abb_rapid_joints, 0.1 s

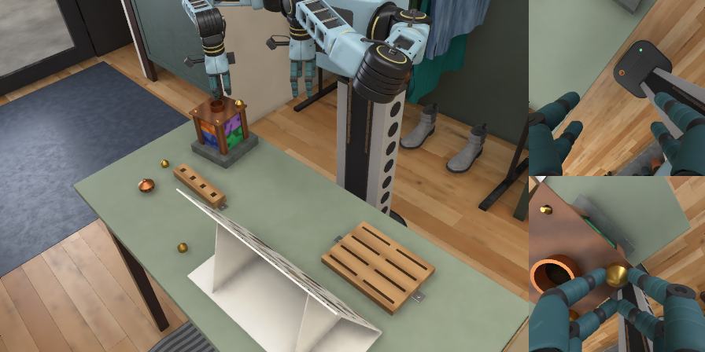R joints 84 65 -81 133 -88 95 15, 350 -202 165, -2 1 -100, -61 -80 0, 18, tips 19 -17 131, 19 17 131, -19 6 127, -19 -6 127. L joints 99 29 -74 135 -70 99 -33, 252 52 251, 0 0 -100, -78 -63 0, 79, tips 19 48 131, 19 -48 131, -19 -48 131, -19 48 131. Torso joints 721. Base. Camera 988 817 895, -44 -59 -67, -75 66 -10
T_ROB_R: MoveAbsJ [84.4,65.1,-80.8,133.2,-87.9,94.6,15.3], vmax, fine, tool0;
T_ROB_R: g_MoveTo 18.3;
T_ROB_R: Set_thumb [18.7,-17.2,130.7];
T_ROB_R: Set_index [18.6,17.3,131.2];
T_ROB_R: Set_middle [-18.6,6.1,126.6];
T_ROB_R: Set_ring [-18.6,-5.7,126.8];
T_ROB_L: MoveAbsJ [98.9,28.9,-74.0,134.6,-69.8,98.7,-32.9], vmax, fine, tool0;
T_ROB_L: g_MoveTo 79.4;
T_ROB_L: Set_thumb [19.0,47.7,130.8];
T_ROB_L: Set_index [18.6,-47.9,131.3];
T_ROB_L: Set_middle [-18.6,-48.0,131.1];
T_ROB_L: Set_ring [-18.6,48.0,130.9];
Set_torso [721.4];
Set_base [0.0,0.0,0.0];

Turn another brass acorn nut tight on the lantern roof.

T_ROB_R: MoveAbsJ [84.2,64.0,-80.4,132.3,-88.3,94.0,43.1], vmax, fine, tool0;
T_ROB_R: g_MoveTo 3.7;
T_ROB_R: Set_thumb [19.0,-3.0,125.5];
T_ROB_R: Set_index [18.6,-5.2,121.2];
T_ROB_R: Set_middle [-18.6,-1.8,122.6];
T_ROB_R: Set_ring [-18.6,1.5,123.5];
T_ROB_L: MoveAbsJ [99.0,28.8,-74.0,134.6,-69.8,98.7,-32.8], vmax, fine, tool0;
T_ROB_L: g_MoveTo 79.7;
T_ROB_L: Set_thumb [18.9,48.0,130.8];
T_ROB_L: Set_index [18.6,-47.6,131.0];
T_ROB_L: Set_middle [-18.6,-48.6,130.9];
T_ROB_L: Set_ring [-18.6,48.6,130.6];
